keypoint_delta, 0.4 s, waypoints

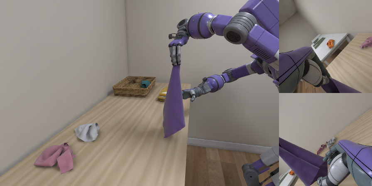R 267 377 1029, -27 17 -95, -96 0 28, 44, tips 14 17 124, 21 76 125, 4 76 125, -12 77 122. L 162 139 891, -6 96 -27, 51 26 82, 0, tips 10 -38 124, 18 -46 124, 5 -50 126, -13 -47 122. Base. Camera 1333, -1 30 95, 100 3 0

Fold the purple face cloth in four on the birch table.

R501501486457501508484500514t501506500i500494500m500494500r500492500 L500500500502501503497499496t507475490i502510496m500509495 B500500500
